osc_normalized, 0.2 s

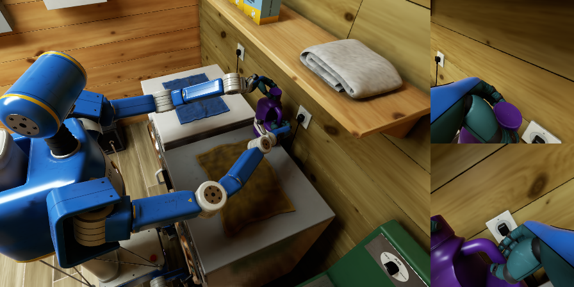R 859 49 162, 43 86 -29, 90 -44 1, 20, tips 15 31 123, 21 66 125, 4 66 126. L 858 122 277, 69 -51 -51, -59 -81 1, 50, tips 13 -12 124, 21 -77 125, 4 -78 125. Base. Camera 280 -596 942, 25 61 -75, 92 -38 -1

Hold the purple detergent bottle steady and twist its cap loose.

[0.000, 0.000, 0.000, 0.000, 0.000, 0.000, 0.89, 0.000, 0.000, 0.000, 0.000, 0.000, 0.000, 0.000, 0.000, 0.000, -0.004, -0.007, 0.002, -0.007, -0.006, 0.402, 0.25, 0.000, 0.000, 0.000, 0.000, 0.000, 0.000, 0.000, 0.000, 0.000, 0.000, 0.000, 0.000]
